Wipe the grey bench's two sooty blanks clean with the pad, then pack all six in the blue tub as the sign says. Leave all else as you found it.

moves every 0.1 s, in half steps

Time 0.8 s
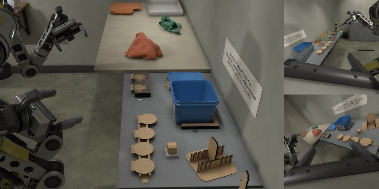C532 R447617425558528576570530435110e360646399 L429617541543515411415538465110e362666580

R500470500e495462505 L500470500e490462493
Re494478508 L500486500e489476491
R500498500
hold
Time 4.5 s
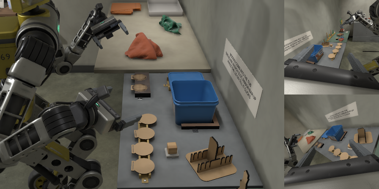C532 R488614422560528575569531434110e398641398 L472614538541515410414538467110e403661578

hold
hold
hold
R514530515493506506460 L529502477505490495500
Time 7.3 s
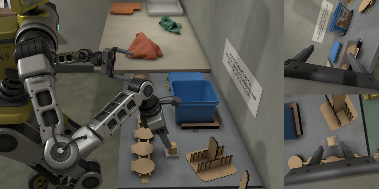C532 R521663441540591503508500400056e449634391 L486650548596512474485599492110e363653570

L425520546518468499500e406448400
L439516536515474500500e430450426
L458510522510484499500e457462456
L480506510504492501500e480480479
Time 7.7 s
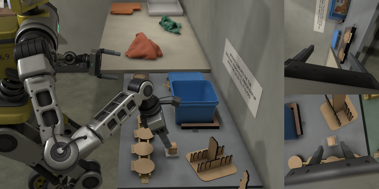C532 R521663441540591503508500400056e448634391 L474653556599514493486599501110e347644555

Le493494491
hold
hold
hold
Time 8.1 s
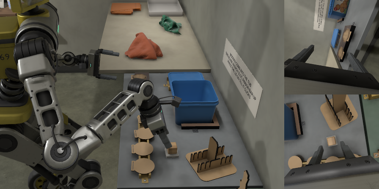C532 R521663441540591503508500400056e448633391 L473653556599514495486599501110e346643554

R513530501
R525558501
R523558502
R517538501
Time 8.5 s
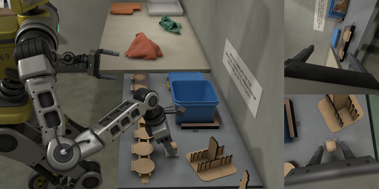C532 R525673441540592503508500400056e448636394 L473653556599514495486599501110e346643554

R509520502
R504508501
hold
hold
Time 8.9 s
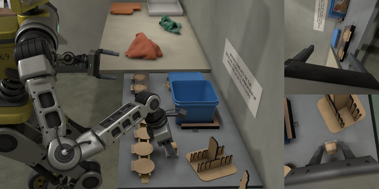C532 R526675441540591503508500400056e449637395 L473653556599514495486599501110e346643554

R500500500500500500460
R500500500500500500460
R500500500500500500472
hold
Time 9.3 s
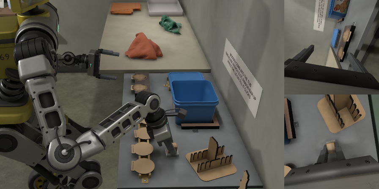C532 R526675441541591503508500400022e449637395 L473653556599514495486599501110e346643554

hold
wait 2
R498500501500500500493
R497490511500496500504
R495470533500490500500
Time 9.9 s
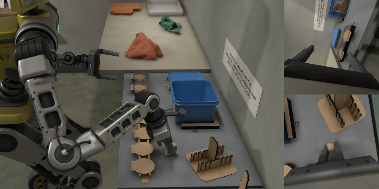C532 R526674442541591503509500400020e449637395 L473653556599514495486599501110e346643554

R492460562500484500500
R486466591500478500500
R482478607500472500500
R477482612500470500500
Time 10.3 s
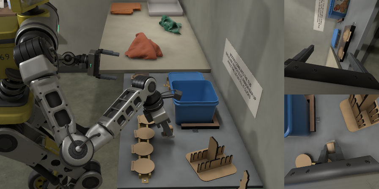C532 R523667459539591509524500403021e457640402 L473653556599514495486599501110e346643554

R475486611502472499500
R475488611502474499500
R473490611500474500500e544504560
R473492611500472500500e548496561
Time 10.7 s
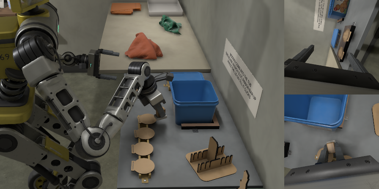C532 R517665483537591517543500410021e466643415 L473653556599514495486599501110e346643554

R475496611500472500500e550488559
R475498611502474501500e543492567
R473496611502474499500
R473498611500472500500
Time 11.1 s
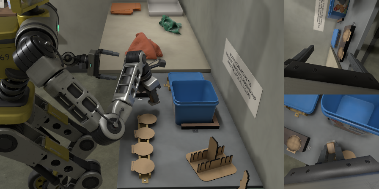C532 R512664507533591524560500420021e475642430 L473654556599514495486599501110e346643554

R475500611500472500500
R475502611502472499500
R473502611502472499500
R473502611500472500500
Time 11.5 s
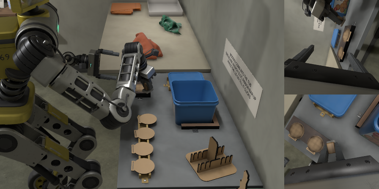C532 R506664531527591531575500434021e479640448 L473653556599514495486599501110e346643554

R476506600500474500500
R479514583502478499500
R486522556502484499500e488500541
R494526524
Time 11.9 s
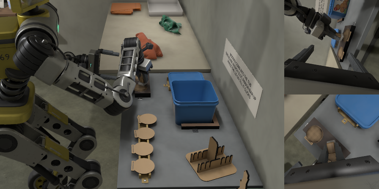C532 R502667549522591534585499448021e478638462 L473653556599514495486599501110e346643554

R499522504 L500500500
hold
hold
R481506497
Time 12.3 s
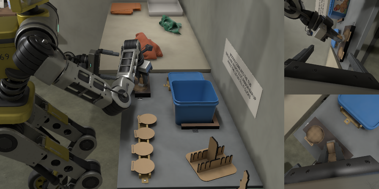C532 R502669550521591535586500448021e477639462 L473653556599514495486599501110e346643554

R461506494
R458506476
R471506456
R495506445
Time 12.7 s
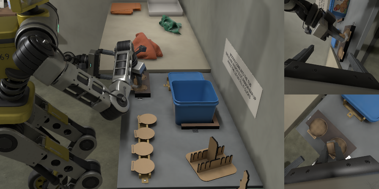C532 R495669546522591535586499448021e476641458 L473653556599514495486599501110e346643554

R517506450
R536506467
R544506488
R542506515
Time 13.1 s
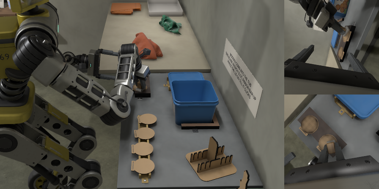C532 R500669539521591535586500448021e478641452 L473653556599514495486599501110e346643554

R529506538
R505506548
R484506546
R466504528
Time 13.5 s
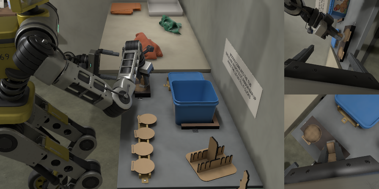C532 R502669548521591535586500448021e478638461 L473653556599514495486599501110e346643554

R456504506e483518507
R459506478
R471506456
R495506445
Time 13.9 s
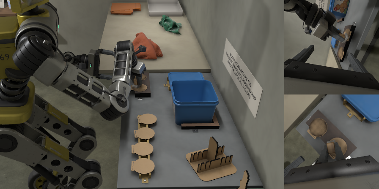C532 R495669546522591536586499448021e476642458 L473653556599514495486599501110e346643554

R517506450
R536506467
R546506487
R542506515
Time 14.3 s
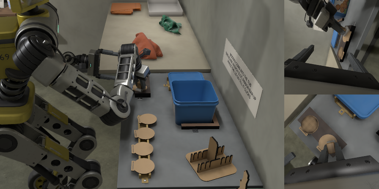C532 R501669539521591535586500448021e477641452 L473653556599514495486599501110e346643554

R527506538
R505504548
R484504546
R464504529
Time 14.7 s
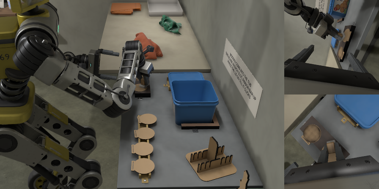C532 R502669548522591535586500448021e478639461 L473653556599514495486599501110e346643554

R456504506
R461504478
R472506458
R494506448
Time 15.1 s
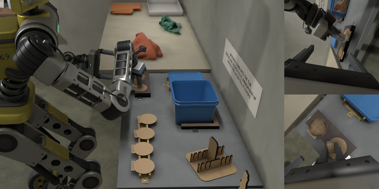C532 R495669546522591536586500448021e476641458 L473653556599514495486599501110e346643554

R517506448e498508457
R536506465
R545506490
R542504517
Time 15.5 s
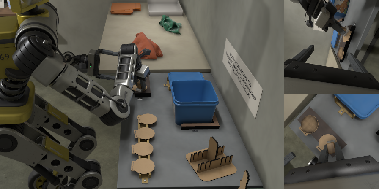C532 R500669539522591535586500448021e477641452 L473653556599514495486599501110e346643554

R529504538
R505504548
R487502549
R483492544
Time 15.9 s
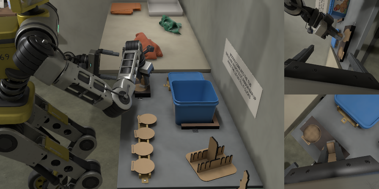C532 R503669548521591535585500448021e478638461 L473653556599514495486599501110e346643554

R493482541
R499484550
R500496558
R499510550e503474541
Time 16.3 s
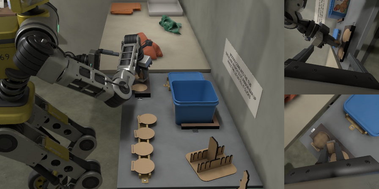C532 R502667559521591535585500448021e478635471 L473653556599514495486599501110e346643554

R501520535e511472524
R510516535e509470526
R514506544e501468541
R503504549e494468547
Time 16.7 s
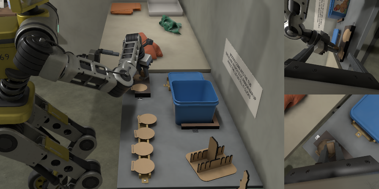C532 R503669568522591535585500448021e479628478 L473653556599514495486599501110e346643554

R484504546e491472544
R464504529e492488525
R456504506
R459504478
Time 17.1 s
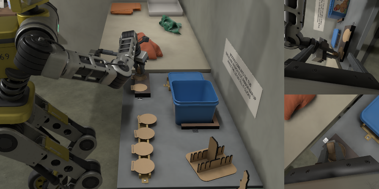C532 R497669574522591535585499448021e478625483 L473654556599514495486599501110e346643554

R472504458
R496504447
R517504450
R535504468
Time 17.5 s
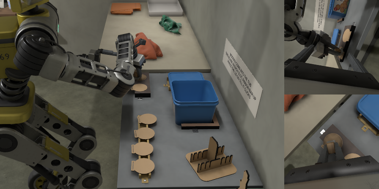C532 R496669565522591535585500448021e481628474 L473653556599514495486599501110e346643554

R545504490
R540504518
R527504538
R505504548
